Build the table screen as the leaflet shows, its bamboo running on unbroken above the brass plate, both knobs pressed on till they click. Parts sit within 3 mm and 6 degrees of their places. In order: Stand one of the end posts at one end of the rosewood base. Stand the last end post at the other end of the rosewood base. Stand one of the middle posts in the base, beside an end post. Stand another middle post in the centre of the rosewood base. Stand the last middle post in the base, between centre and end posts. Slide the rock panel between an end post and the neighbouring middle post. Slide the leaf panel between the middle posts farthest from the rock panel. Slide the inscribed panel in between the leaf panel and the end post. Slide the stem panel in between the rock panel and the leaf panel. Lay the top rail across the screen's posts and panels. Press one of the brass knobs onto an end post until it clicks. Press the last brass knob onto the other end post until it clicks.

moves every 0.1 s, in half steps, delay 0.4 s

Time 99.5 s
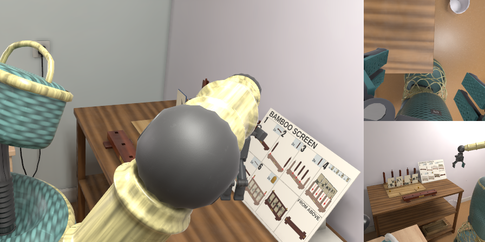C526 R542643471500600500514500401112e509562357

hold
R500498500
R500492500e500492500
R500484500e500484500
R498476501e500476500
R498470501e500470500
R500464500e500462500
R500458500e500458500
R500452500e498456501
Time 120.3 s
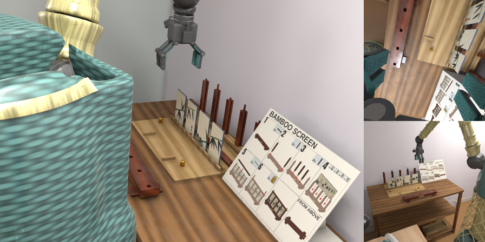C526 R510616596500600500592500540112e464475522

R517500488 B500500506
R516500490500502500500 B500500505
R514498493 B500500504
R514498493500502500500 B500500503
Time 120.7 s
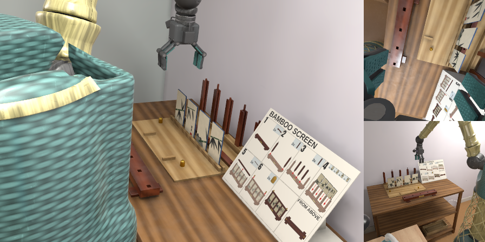C526 R512616595500600500592500539112e462475524

R510500492 B500500503
R506500494500502500500e495502504
R505498496e493502505
R480498509500498500500e487500505
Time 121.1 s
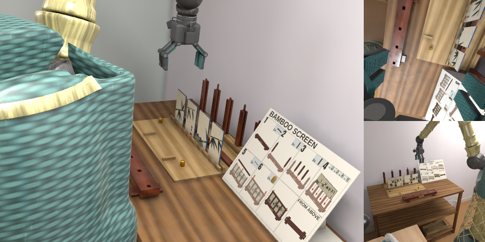C526 R513616595500600500592500539112e462475524

R456498519500494500500
R456500519499492498500 B501500499
R475500509 B502500499
R497498499 B503500499
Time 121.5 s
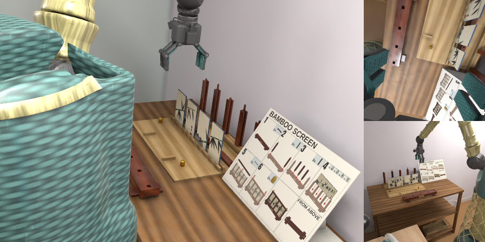C526 R513616595500600500592500538112e461475524

R506498494 B504500499
R504498494 B504500498
R501500496 B504500498
R502500495 B505500498
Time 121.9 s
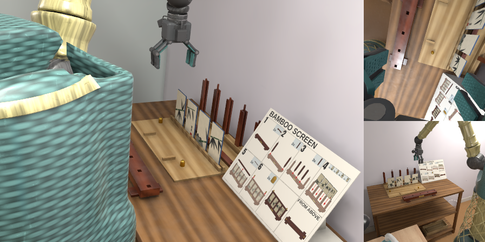C526 R505616598501600500591500542112e457475526

R504498492 B506500498
R504498492 B507500497
R504498492500498500500 B507500497
R504498492 B507500497
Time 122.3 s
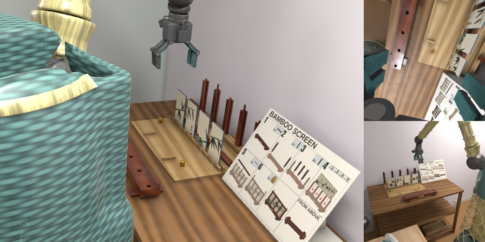C526 R506616598500600500591500541112e457475526

R506500492 B508500497
R505500490500498500500 B509500496
R505500490 B509500496
R505498490 B510500496
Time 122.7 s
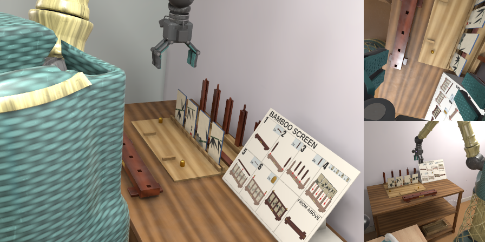C526 R506616598500600500591500541112e457475527

R507498489500498500500e499498496 B511500496
R505498490e497498499 B511500495
R504500488e497498499 B511500495
R506500487500498500500e497498497 B512500495
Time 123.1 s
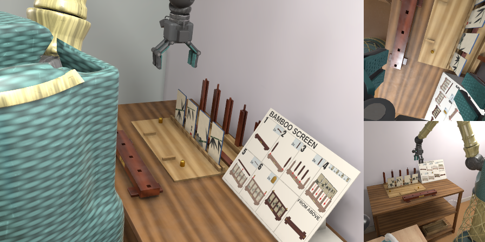C526 R507616597500600500591500541112e456474528

R506498487e497500497 B513500495
R505498490500498500500e497498497 B513500495
R504498488e497498499 B513500495
R508500487500498500500e497498499 B514500494
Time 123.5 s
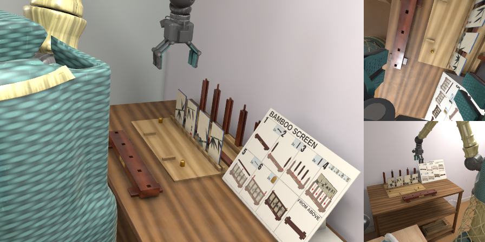C526 R507616597500600500591500541112e454474530

R508500487e497500499 B514500494
R507500485500498500500e497500497 B514500494
R507498485e497498497 B515500494
R506498485500498500500e499498498 B516500494
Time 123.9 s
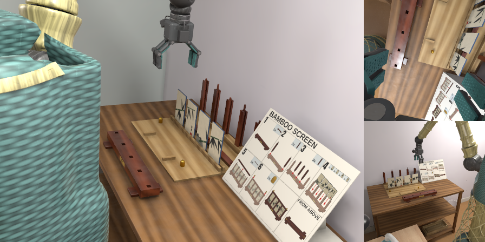C526 R507616597500600500591500541112e451474532

R506500485500496500500e499498498 B516500494
R507500485e497500499 B516500493
R509500484500498500500e497500499 B516500493
R509498484500498500500e497498499 B516500493
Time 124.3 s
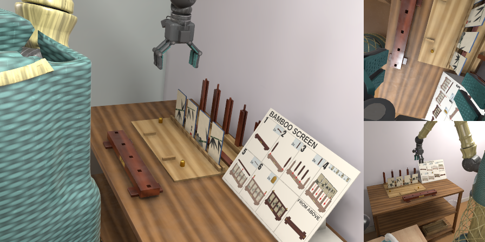C526 R508616597500600500591500540112e448473535

R506498485500496500500e497498499 B516500493
R506500485 B517500493
R507500485499498498500 B517500493
R507498485499498498500e496500499 B517500493
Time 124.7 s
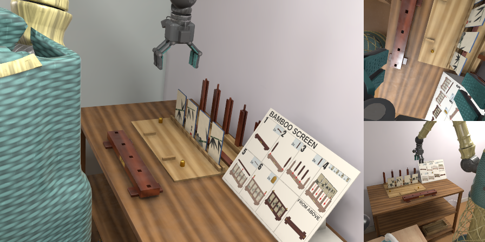C526 R508616596500600500591500541112e445473539

R507498485500496500500e496500501 B517500493
R507498485e498500501 B518500493
R507500485500498500500 B518500493
R507500485500498500500e500500500 B517500493
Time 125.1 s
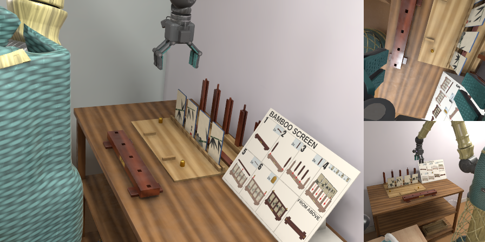C526 R508616596500600500591500541112e442473542

R509498484500496500500e498500501 B517500493
R509498484e498500501 B518500493
R507498485500498500500e498500501 B518500493
R507500485500498500500e498500501 B517500493
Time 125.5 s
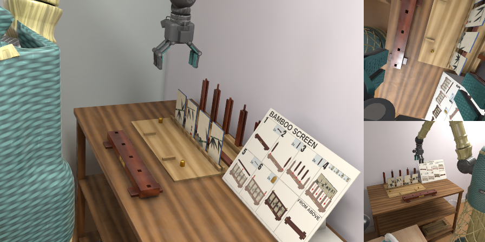C526 R508616596500600500591500541112e439472547

R507500483 B517500493
R507498483500496500500 B517500493
R507498485e498500501 B517500492
R507500485499498498500e496502508 B517500493
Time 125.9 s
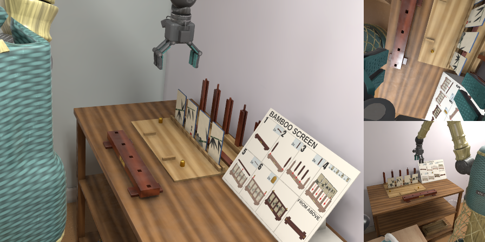C526 R508616596500600500591500541112e436472551

R506500485497498499500e499500504 B517500493
R504498488500496500500e501500502 B517500493
R507498485e500502500 B516500493
R507500485500498500500e500502500 B516500493
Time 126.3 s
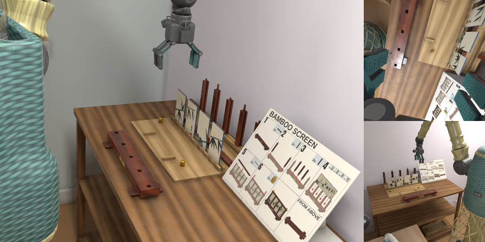C526 R508616596500600500591500541112e434472555

R506500487 B516500494
R504498488500498500500e500500500 B516500494
R504498488500496500500e499500503 B515500494
R506498485e501500502 B515500494
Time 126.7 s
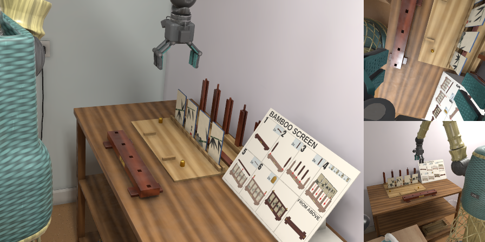C526 R508616596500600500591500541112e431472560

R507500485500498500500e503500501 B514500494
R506500487500498500500e503500501 B514500494
R505500490500498500500e501500502 B514500494
R503498490500498500500 B513500495
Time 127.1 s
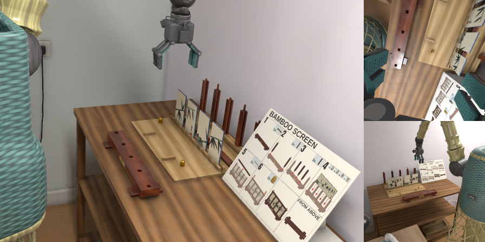C526 R507616596500600500591500541112e429472564

R505498490500498500500 B513500495
R504498488500498500500e499502503 B513500495
R505500490500498500500 B512500495
R504500492499498498500 B511500495
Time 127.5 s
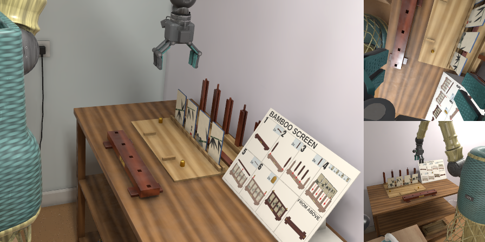C526 R508616596500600500591500541112e428472568

R503500490 B511500496
R503498490500498500500e499500504 B510500496
R502498493e499502504 B510500496
R504500492500498500500e501502502 B510500496
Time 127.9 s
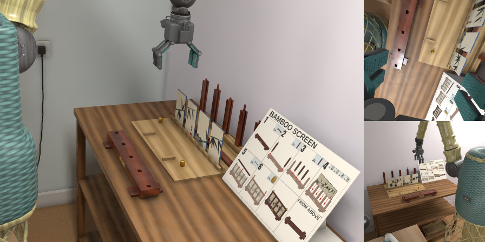C526 R507616596500600500591500541112e426472572

R504500492 B509500496
R502498493500498500500 B508500497
R502498493 B507500497
R500500494500498500500 B507500497
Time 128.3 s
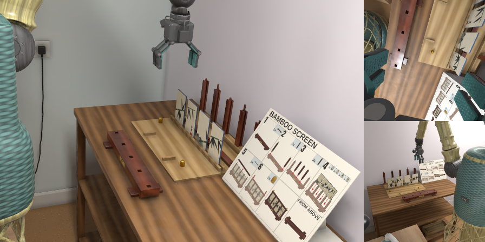C526 R507616597500600500591500541112e425472575

R501500496e498502507 B507500498
B506500498
R499498498 B505500498
R502498493500498500500 B504500498
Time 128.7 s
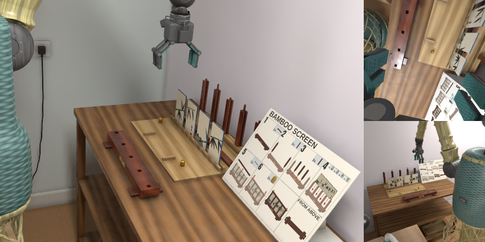C526 R507616596500600500591500541112e425473576

B504500499
B503500499
R498500501 B503500499
hold
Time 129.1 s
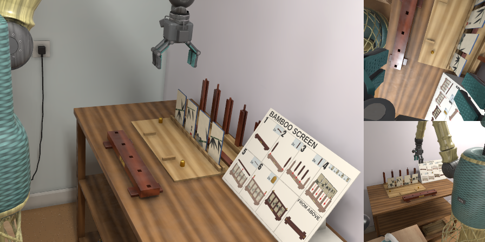C526 R507616597500600500591500541112e423473579

hold
R497498499
hold
hold
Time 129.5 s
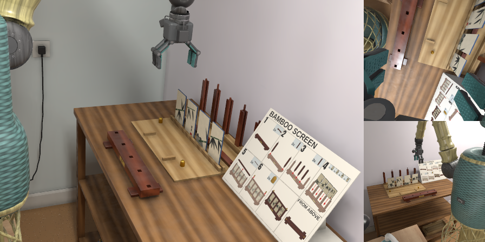C526 R506616597500600500591500542112e423473579

R516508509500500500460e510512524
R539516520500500500460e523528553
R564528533500500500460e533548584
R580534542500500500460e540566603
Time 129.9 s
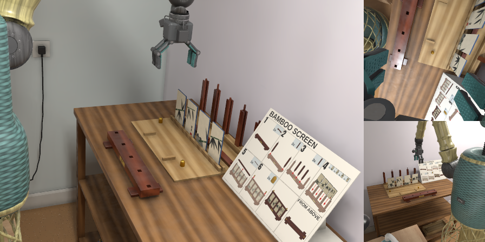C526 R506616597500600500591500542112e423473580

R585536545500500500479e542578610
R587536544e542586608
R587536542e542590598
R585536543e552580565
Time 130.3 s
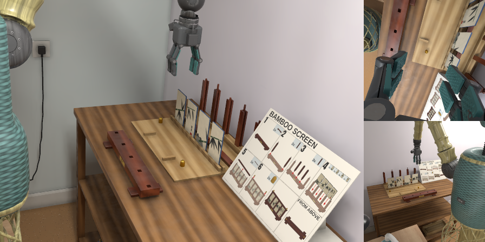C526 R516620603500600500591500542064e427479590

R585536545e562564533
R585536545e567558517
R585534543e568558512
R585534543e567562509
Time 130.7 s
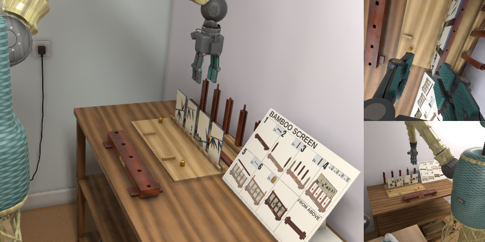C526 R536628613499600499591501542046e437497614

R583532543e568566506
R580534540e567570504
R569536535e565572503
R554538528e558570501
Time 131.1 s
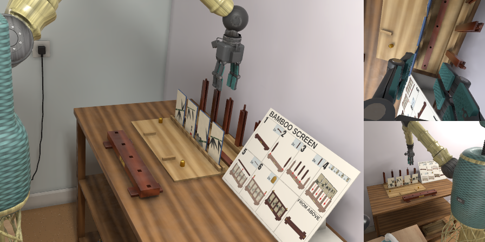C526 R555636623499600499591501542046e451512620

R531534515e549562500
R508524504e539552501
R490504495
hold
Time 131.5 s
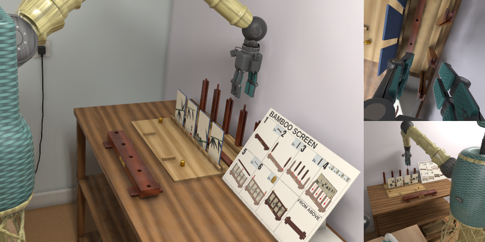C526 R573646632499600499591502542046e464525621

R477478489503500497500
R475476488
hold
R458500459499504503500
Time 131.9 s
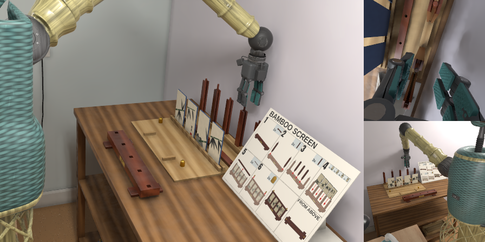C526 R579654635499600499591501542046e466527621

hold
hold
hold
hold
